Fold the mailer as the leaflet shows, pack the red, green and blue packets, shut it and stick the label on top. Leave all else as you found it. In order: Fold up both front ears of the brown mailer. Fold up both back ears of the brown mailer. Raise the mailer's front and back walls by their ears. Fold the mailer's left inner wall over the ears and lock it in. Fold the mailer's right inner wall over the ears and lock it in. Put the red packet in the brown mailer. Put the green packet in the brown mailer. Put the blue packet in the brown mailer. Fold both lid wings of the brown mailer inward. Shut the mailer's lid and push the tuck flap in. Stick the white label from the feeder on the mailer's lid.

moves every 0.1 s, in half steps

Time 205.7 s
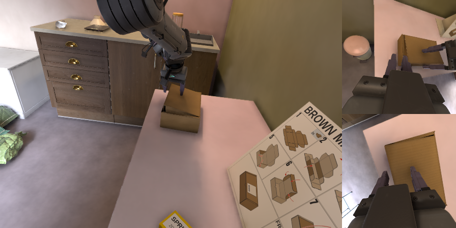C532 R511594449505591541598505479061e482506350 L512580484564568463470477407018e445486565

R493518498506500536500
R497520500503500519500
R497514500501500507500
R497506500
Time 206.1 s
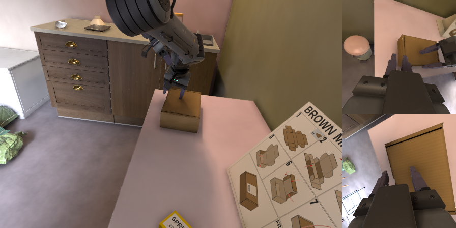C532 R510597449494590543596517479061e485507354 L512580484564568463470477407018e445486565

hold
hold
R497474494499496496500 L528496477496498525482e532514508
R498450486499492487472 L556492454495496551500
R504454472498484474500 L572486448495496554500
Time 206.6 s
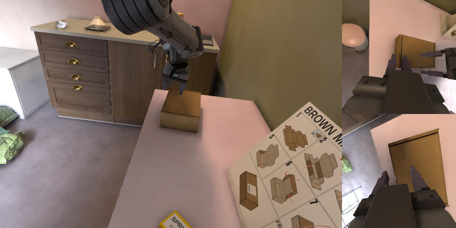C532 R510590447498590543598509483061e484505350 L520579478547580462479468408018e452489566

R500472462497478464500 L560488450495496551500e598542500
R495482462499476460500 L551490458497496547500e618540498
R499484463499478463500 L552490465498498542500e620538485
R500486467499480466500 L547492468497498541500e616540470
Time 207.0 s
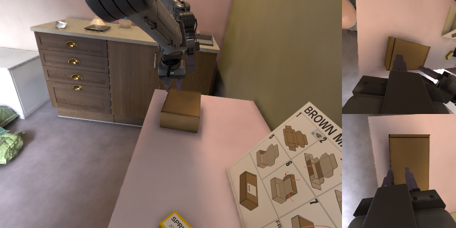C532 R509586439516589542598482501033e479499339 L531577469519590461493461408000e474498564

R500486465500478462500 L535494479499498531500e591530468
R498484456499474455500 L516496491
R494480449498470450500 L500500497500500506500
R494480449498470448500
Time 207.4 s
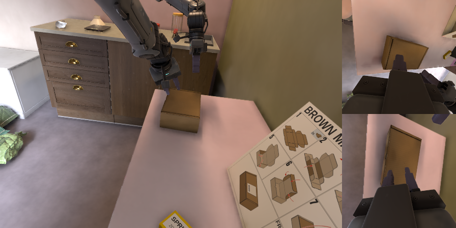C532 R508583430533582546587455518033e472492329 L534577467510591461498461408000e486502560

R499480446499472446500
R501482445499474449500
R500486441499478452500
R500490435502486455500
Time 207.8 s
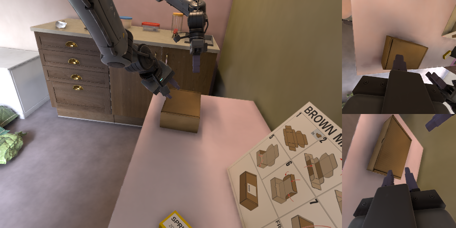C532 R508579418552566553559426534033e464485322 L534577467510591460498460408000e486502559

R499498425507498461500e476486489
R501508412513510467500
R503516402518524472500
R503522394524534478500
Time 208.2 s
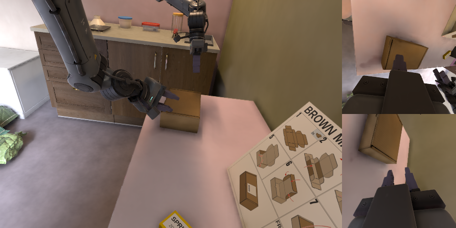C532 R508581395574543552538410520033e458484322 L534577467510591460498460408000e486502559

R503524391526538484500
R505526387528540486500
R504520412522532488500
R499510460510516493500
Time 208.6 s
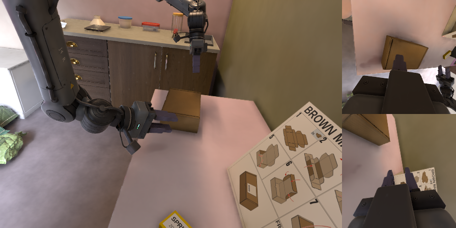C532 R508585375588527539531405497033e448493331 L534577467510591461498461408000e486502559

hold
R504502499
hold
B500498500
